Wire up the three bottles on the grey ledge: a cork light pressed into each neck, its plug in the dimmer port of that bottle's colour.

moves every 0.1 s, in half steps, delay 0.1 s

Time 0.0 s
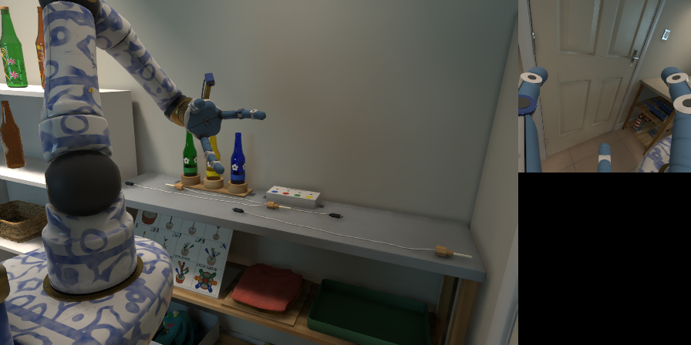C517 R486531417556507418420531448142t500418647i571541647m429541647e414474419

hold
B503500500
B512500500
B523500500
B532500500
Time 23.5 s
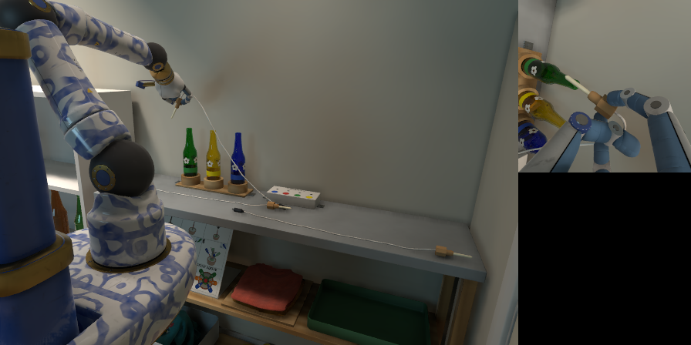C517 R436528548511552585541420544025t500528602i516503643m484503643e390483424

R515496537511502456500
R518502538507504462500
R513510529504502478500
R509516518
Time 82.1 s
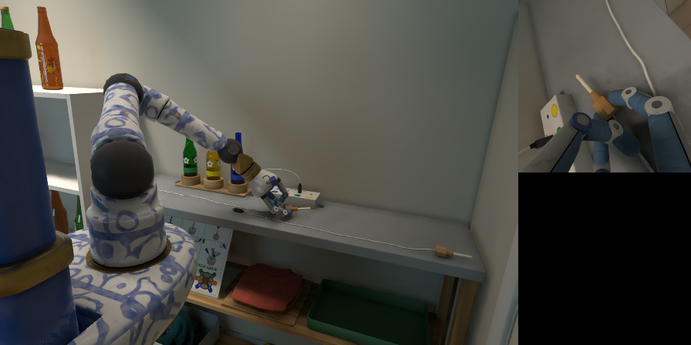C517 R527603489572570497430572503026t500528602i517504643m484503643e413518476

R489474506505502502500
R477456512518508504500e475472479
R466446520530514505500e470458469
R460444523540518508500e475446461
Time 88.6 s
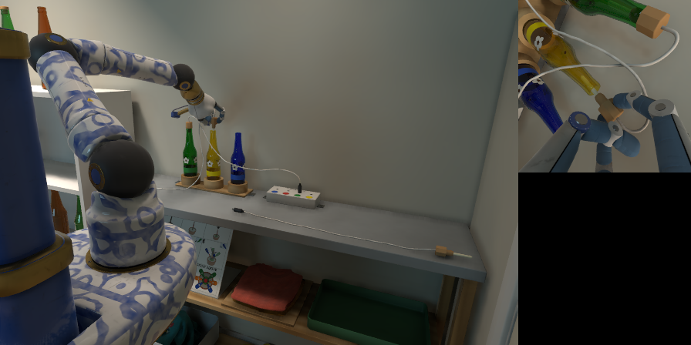C517 R465547547527562574519422559029t500528602i516512644m483509644e387498446

R497530504
R499526503
R500520500
R501520502
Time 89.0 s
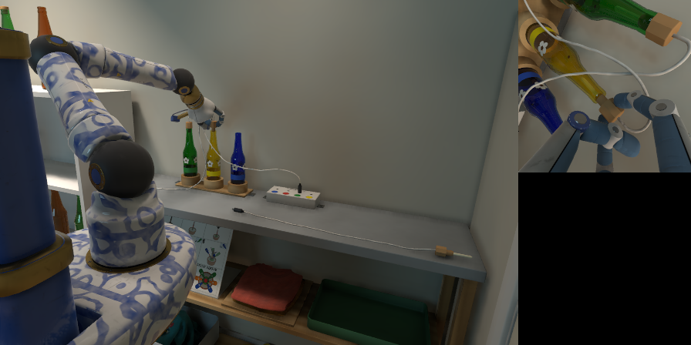C517 R464550547527562573519422559029t500528602i517512644m483510644e387499447

R501520502
R503520501
R503518501
R501518502
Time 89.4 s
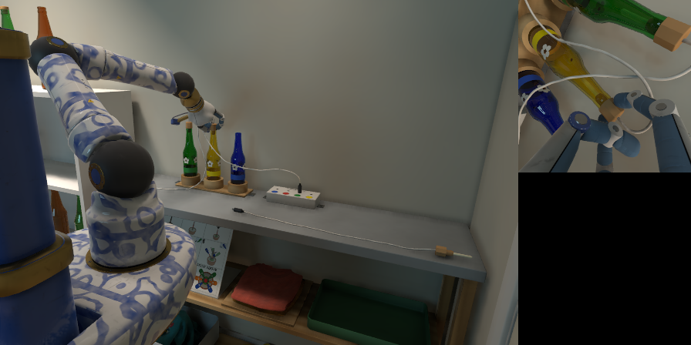C517 R464553547527562573519422560029t500528602i517512644m484510644e387499447

R501518502
hold
hold
hold
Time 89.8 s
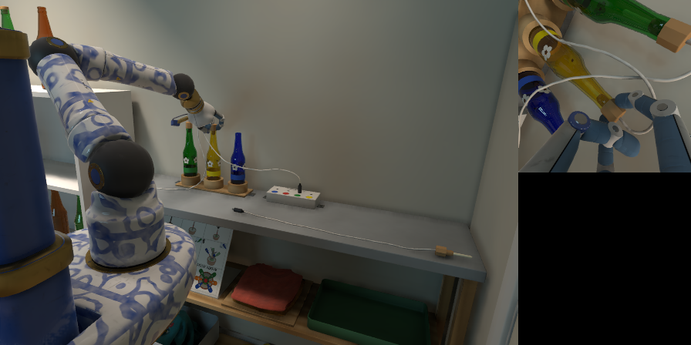C517 R464553547527562574519421559030t500528602i518513644m484511644e387500447

Ri504503500m497503499
Ri507504500m486508498
Ri509505499m487506497
Ri508504499m485507498
Ri501499501m499499502
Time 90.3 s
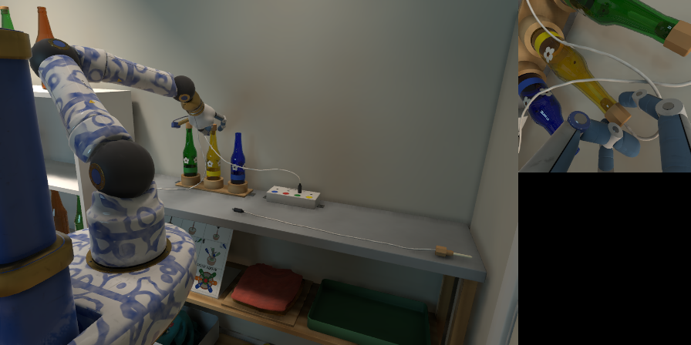C517 R464555548527563573519422560041t500528602i523517644m476516642e387500448

Ri496496502m505496504
Ri495495502m508494504
Ri496496502m506495503
Rm504497502
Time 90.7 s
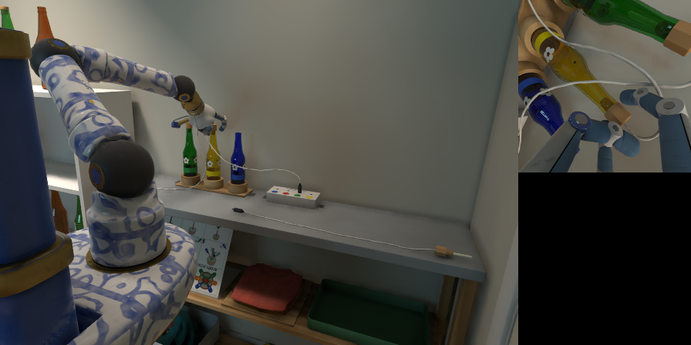C517 R464555548527563573519422560041t500528602i523515646m475515645e387500448

hold
hold
hold
R495492491
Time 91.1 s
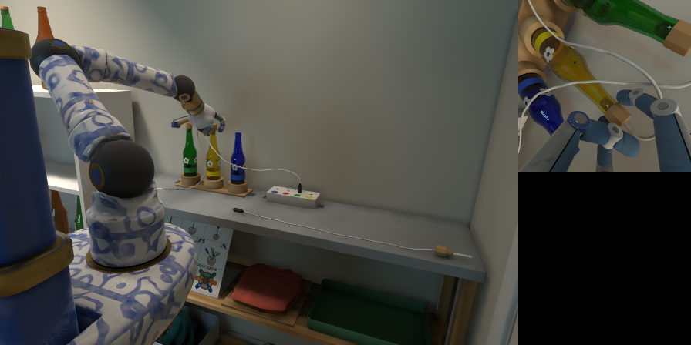C517 R464555548527563573519422560036t500528602i522513647m478512647e387500448

R491484482500502504500
R481484476501504520500
R473492476502506538500
R471504479499508550500e531462486
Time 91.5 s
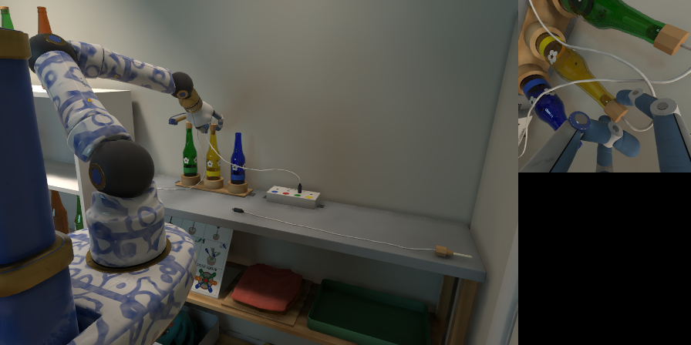C517 R462553545524564573524423559036t500528602i521513647m479512647e387497444

R471512484498510556500e537466496
R469518489494514557500e538472503
R465522489490514557500e538476507
R461528491484516556500e534486514
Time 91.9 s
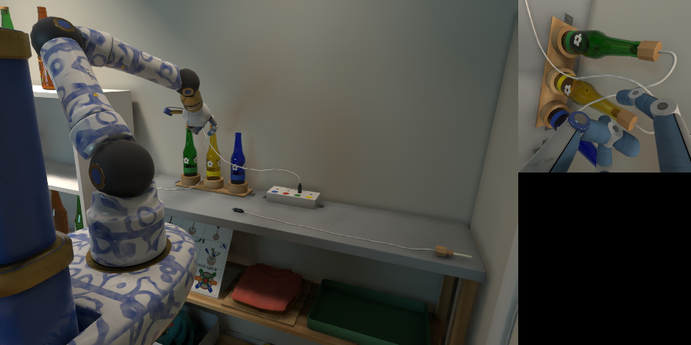C517 R455555541504570571556439556036t500528602i521513647m479512647e394489443

R458532493482516555500e532492517
R456536494481518553500e525500521
R454538495478518552500e522506525
R451542497474520550500
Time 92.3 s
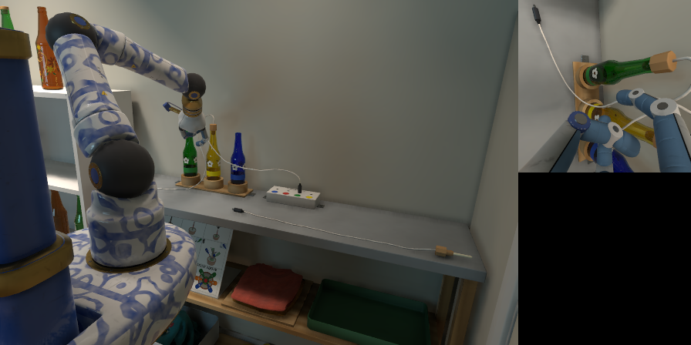C517 R445562539483575564581473553036t500528602i521513647m479512647e400488446

R450544499472520549500
R449544502471522547500
R450544504467522545500e512526536
R450544504464520544500e510532540
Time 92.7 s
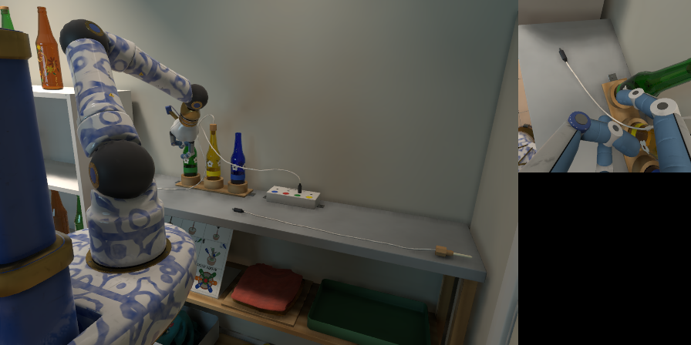C517 R434571539464577553591514540036t500528602i521513647m479512647e404490452

R451544506463520542500e514534543
R456542507462520538500e517534541
R456540507459520538500e520538542
R459538508455520535500e520542542
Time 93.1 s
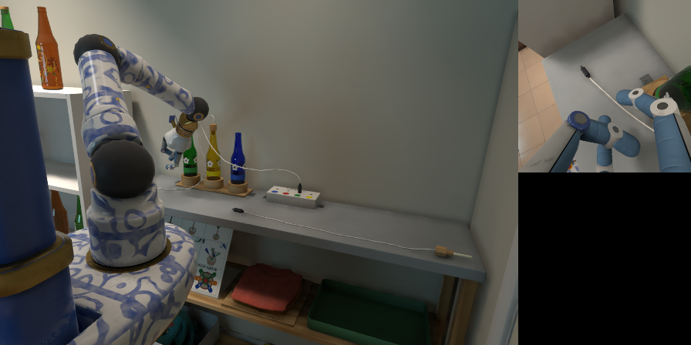C517 R423580540448576539585549517036t500528602i521513647m479512647e406497460

R460538510456518532500e521546543
R462540513461514525500e515546537
R462542513469512519500e510544531
R467534511482506509500
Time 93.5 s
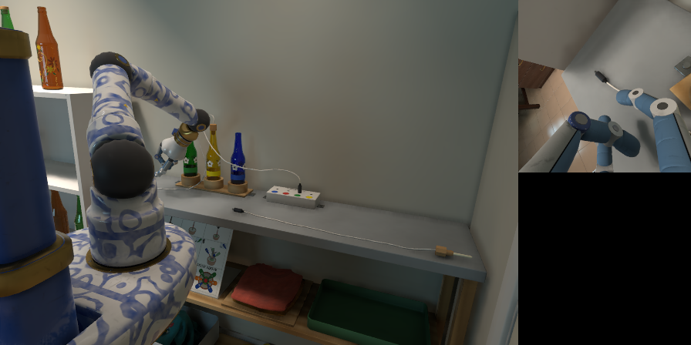C517 R414589542435573523572568489036t500528602i521513647m479512647e410507469

R479524507495502503500
R490512503
hold
hold
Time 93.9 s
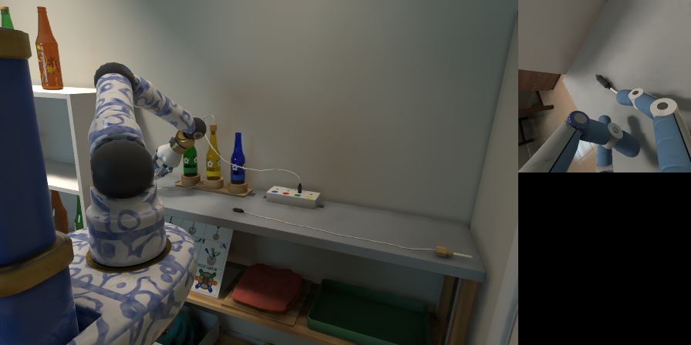C517 R409594543433572519569570481036t500528602i521513647m479512647e410512472

R500498500
hold
hold
R492506502
R480516506500498500500
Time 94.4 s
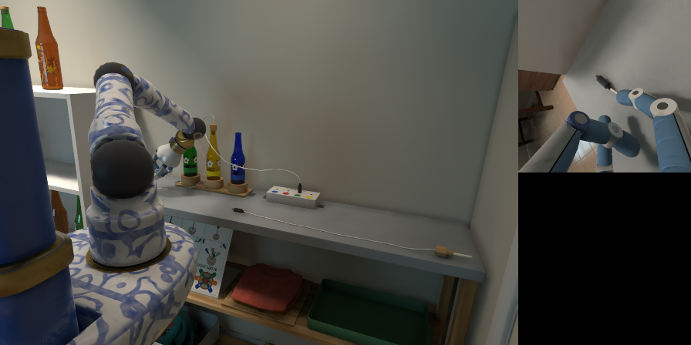C517 R409594543433572519569570481036t500528602i521513647m479512647e410511471

R466528513500496500500
R459534517500496500500
R465536512498496501500
R477534508e490530507
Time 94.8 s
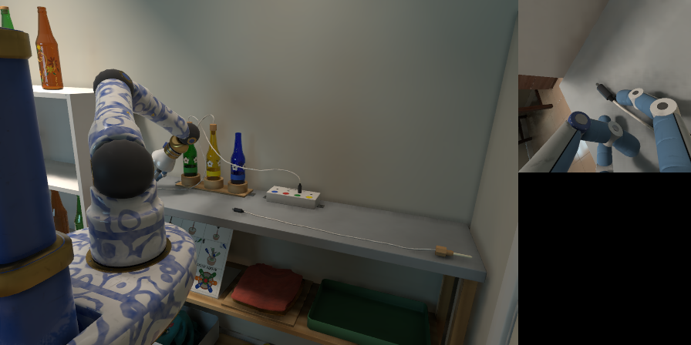C517 R401600546432572517570570483036t500528602i521513647m479512647e408515473

R488530504
R494522501
Ri502504501m499503501
R496512500500500500500i503509503m498509502
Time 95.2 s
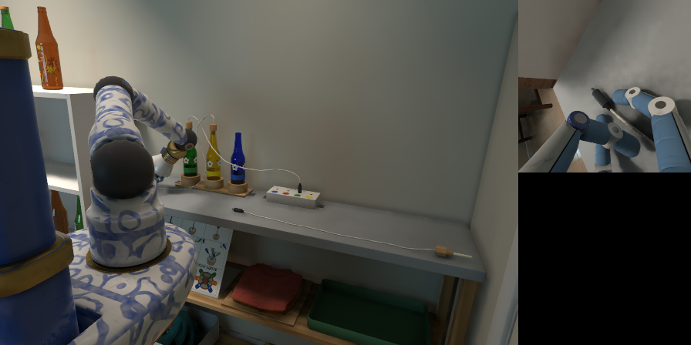C517 R400604547432571517569570483031t500528602i520507645m480507645e407520474

Ri504515504m497514503
Ri506519505m496519504
Ri492508503m509508503
Ri480496496m521496496
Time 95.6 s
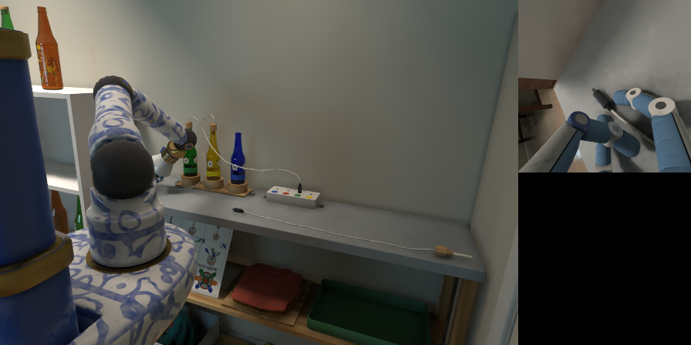C517 R399604547432571517569570483033t500528602i520510646m480510646e407520474

Ri479496495m522496494
Ri477495491m524495490
Ri477494487m524494486
Ri476494485m525494484
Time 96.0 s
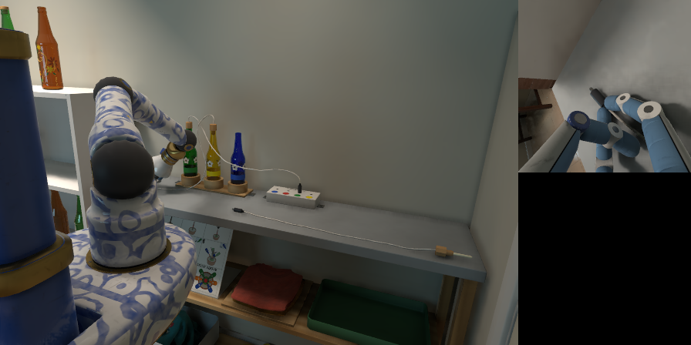C517 R399605547432571517569570483015t500528602i508503645m492504644e407520474

Ri476496485m524496485
hold
hold
hold
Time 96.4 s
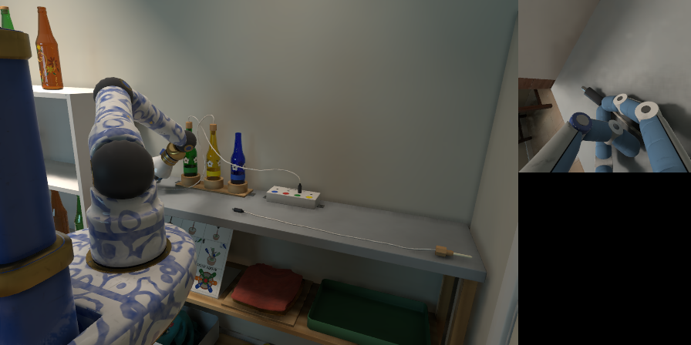C517 R399606547432571516569570483011t500528602i506501644m494502643e407520474

hold
Ri487496491m512496491
Ri486496490m513495491
Ri486497491m513496491
Rm513498492
Ri487499492
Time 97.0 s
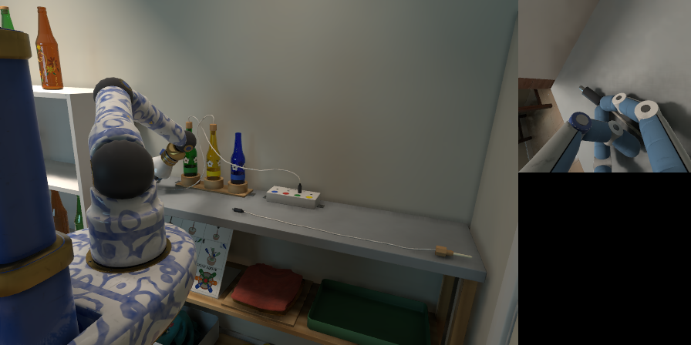C517 R399606547432571516569570483011t500528602i507499643m494499643e407521474

Rm513498492
hold
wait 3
Ri515509502m485509502
Ri513507499m487507499
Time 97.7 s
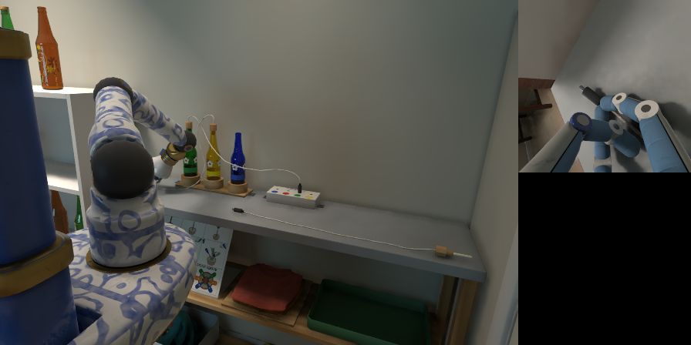C517 R399606547432571516569570483011t500528602i507499642m494499642e407521474

Ri512506498m488507498
Ri516509501m484509501
Ri521513504m479514504
Ri521515507m479515507
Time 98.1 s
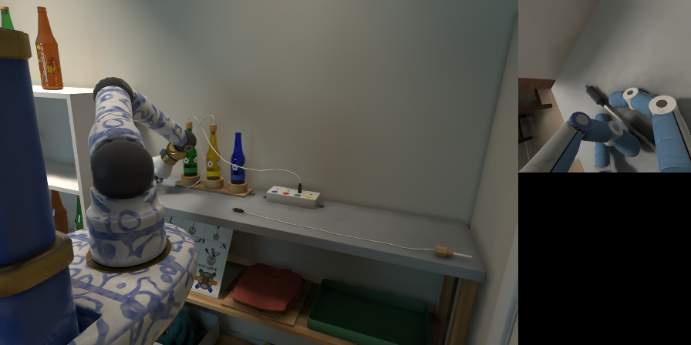C517 R399605547432571516569570483031t500528602i521506640m480506640e407520474

Ri511512506m489512506
Ri497508505m503507505
Ri486504503m514503503
hold
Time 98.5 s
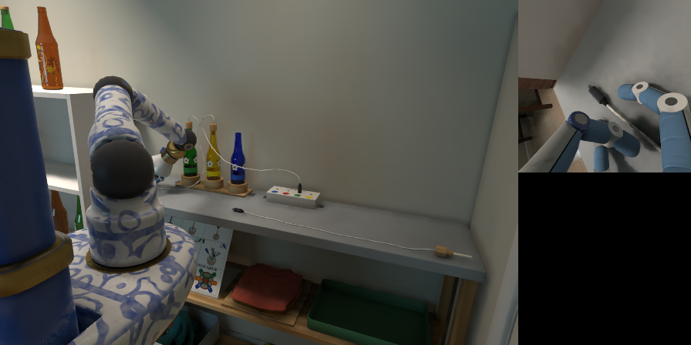C517 R399604547432571517569570483043t500528602i529509644m471510644e407520474

hold
hold
R498494501500500500500
R496482500
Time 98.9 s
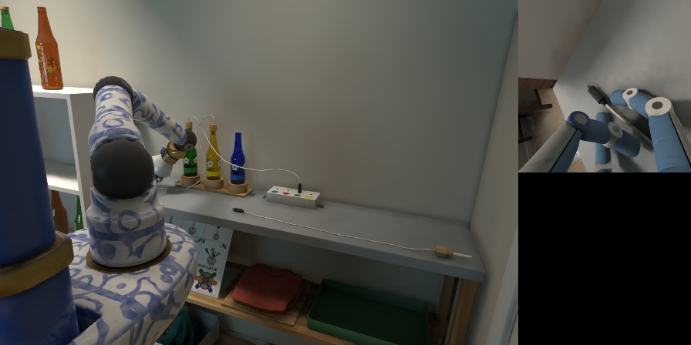C517 R399605547432571517569570483027t500528602i518506645m483506645e407520474

R488490502500504500500i505499499m494499499
R482506505500506500500i505496499m495497499
R487516505i503498500m497498500
Ri500501501m500501501
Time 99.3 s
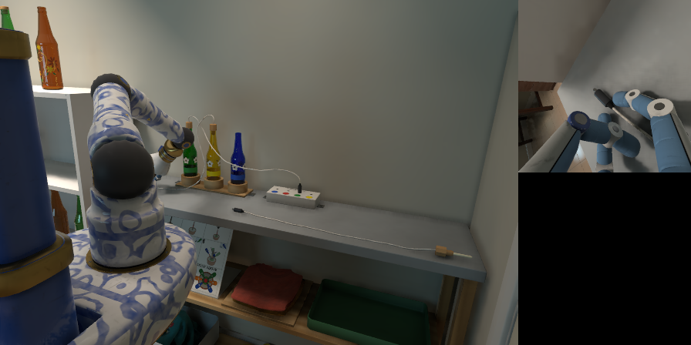C517 R397603547432571518569570482031t500528602i519509645m481509645e406518473

R499504498i498503501
Ri498505502m501505502
R500500500i497508503m502507503
Ri497510503m502510503
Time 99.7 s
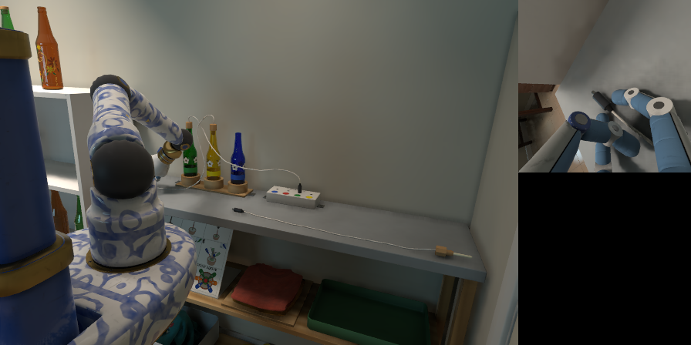C517 R396604548432571519569570482030t500528602i519508646m481508646e406519473

Ri497511502m502511503
Ri498511500m501510501
Ri499511499m501510500
hold
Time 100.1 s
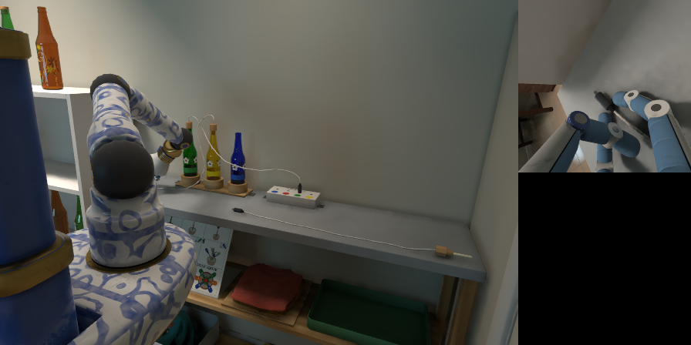C517 R396603548432571519569570482030t500528602i517511648m482511648e406518473

R502510499
R502512499
R502518499
R502524499
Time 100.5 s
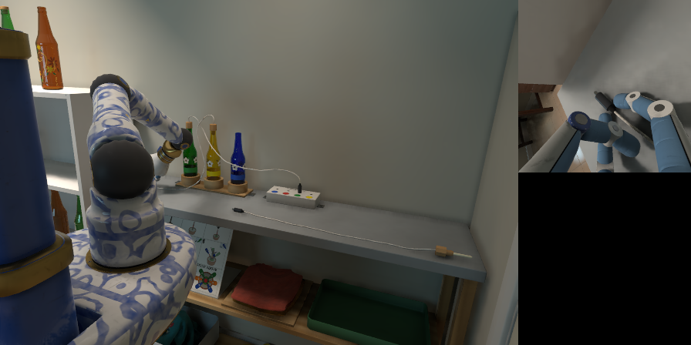C517 R396603548432571519568571482030t500528602i516512646m483511647e406519473

R502526499i504498502m499500500
Ri506499503m498502500
Ri509502505m497506502
Ri511509507m497514504
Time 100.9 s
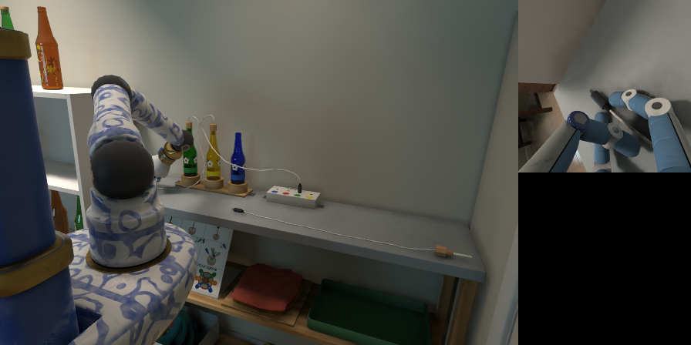C517 R397605547432571519569570482026t500528602i516504644m482504644e406519474

Ri504511506m501516505
Ri478499495m522500496
Ri477499493m524503495
R496516502499500498500i479500493m526504492
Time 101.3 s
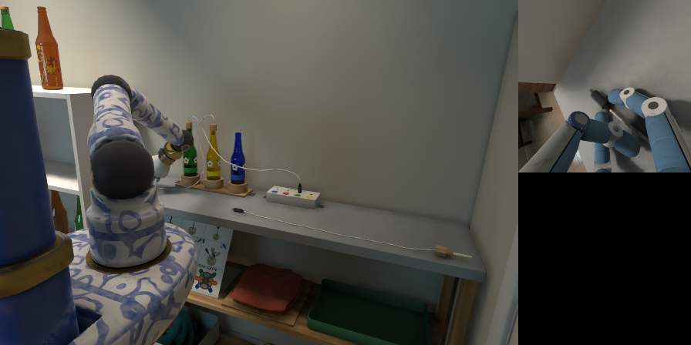C517 R397605547432571519569570482023t500528602i515503646m485504645e406519474

Ri485502495m528504487
Rm529504484
Ri484502494m528504485
Ri483503493m522503487
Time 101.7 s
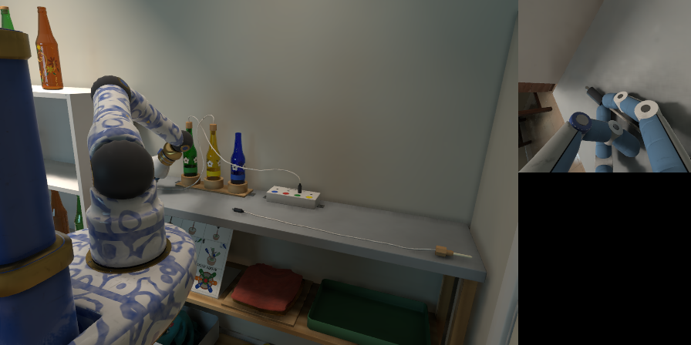C517 R396606547432571518569570482011t500528602i509499645m499503643e406520474

Ri484505494m518503490
Rm519503489
Ri484506494m519503490
Rm518503490
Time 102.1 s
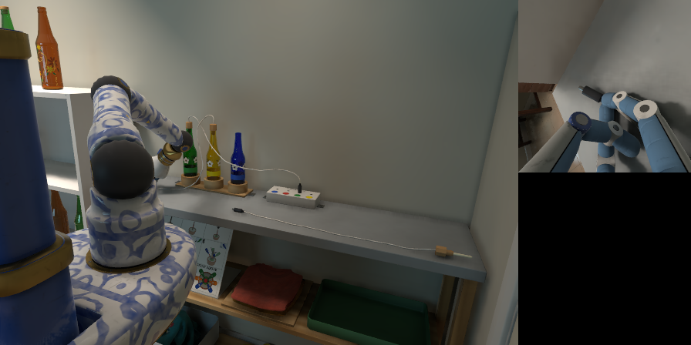C517 R396606547432571519569570482011t500528602i510499646m500503642e406520474

Ri484503494m524502485
Ri490507499m519504492
Ri506512501m491512502
Ri507512501m484510504
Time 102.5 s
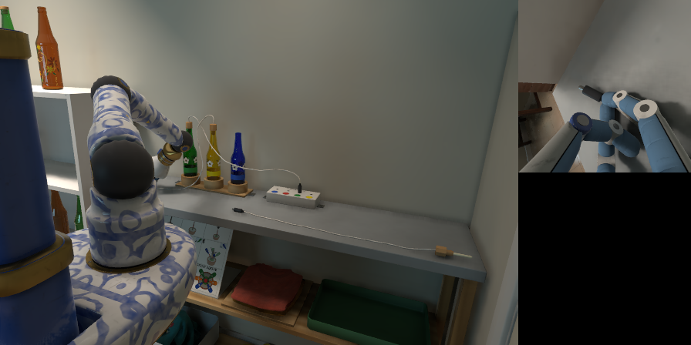C517 R396606547432571519569570482012t500528602i511499646m502503642e406520474

Rm482508504
Ri511518503m477508507
Ri513524504m473510509
Ri512529504m472515509
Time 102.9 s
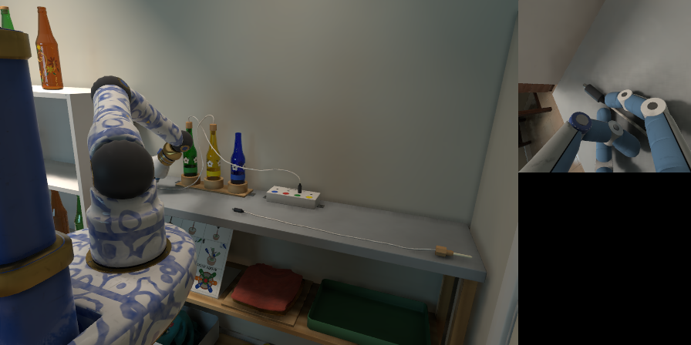C517 R396606548432571519569570482019t500528602i514503643m490503642e406520474

Ri515535505m474520508
Ri516536504m478527505
R502518499i513534504m486531504
hold
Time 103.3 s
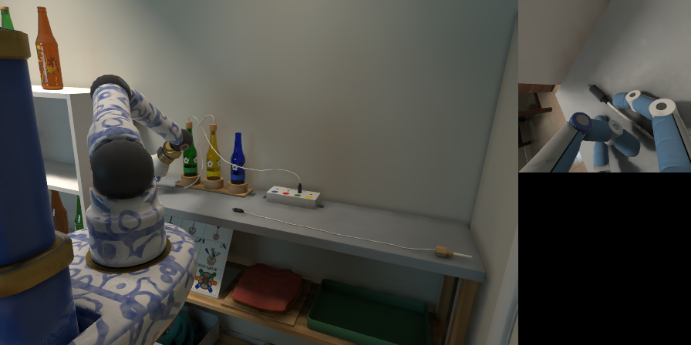C517 R396604548432571519569571483034t500528602i517511644m475508647e406519473

Ri501498503m509502500
Ri502494504m515503498
Ri499491503m522505497
R496504502i499497504m522513497
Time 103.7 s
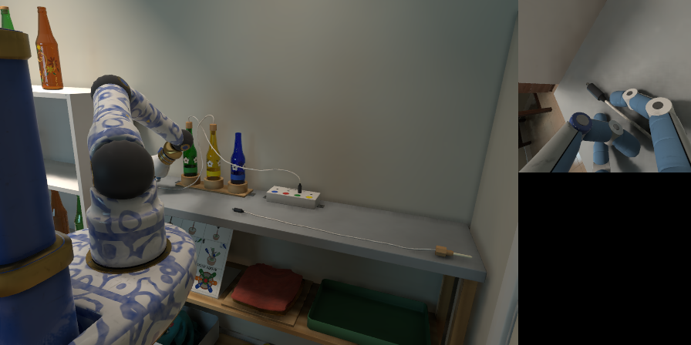C517 R397605548433571519569570482026t500528602i517504645m483504645e406519473

R493484504500498500500i501507505m514518499
R489482506501494502500i503514504m501523502
R487492509500486500500i502508500m483518505
R487506509500486500500i501502497m474503506
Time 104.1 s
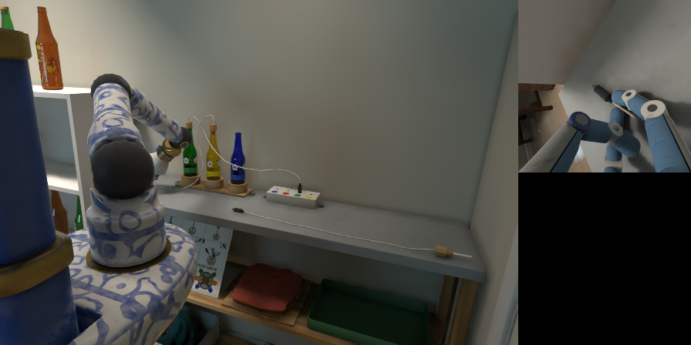C517 R395602548432571517569570484030t500528602i518512650m499520643e406518473

Rm468493506
R500498500500502500500i500498498m466493505
Rm467493502
R502496499m487493500
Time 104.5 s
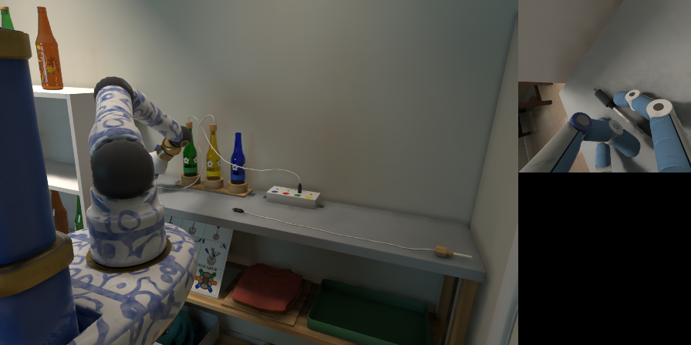C517 R394602549432572514570570486040t500528602i518511647m467512649e407520474

Rm512498499
Rm522502499
Rm521503498
R500500500500498500500
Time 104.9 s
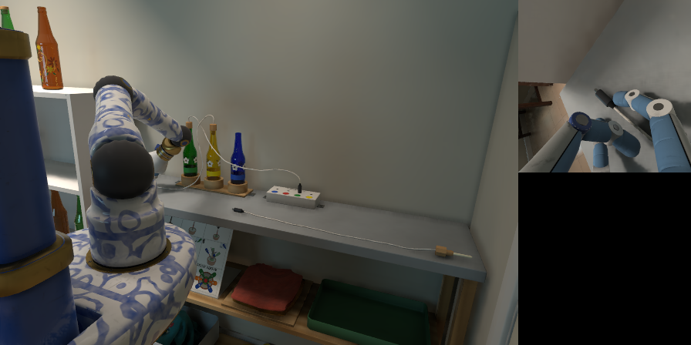C517 R394602549432572515570570486036t500528602i518510647m473510648e407519474

R497498499
R496502500498496501500
R496510500
R498516501498496501500m501500500
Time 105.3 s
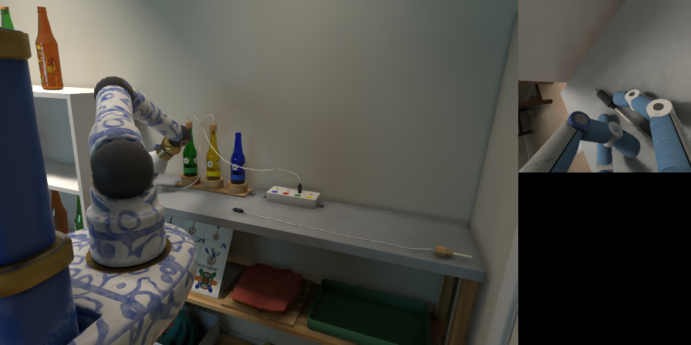C517 R394603549431571513570570487031t500528602i518510647m481511647e408520474

R500516500
R500516500
Ri501504501m501504501
R497510499500500500500i502509503m501508502
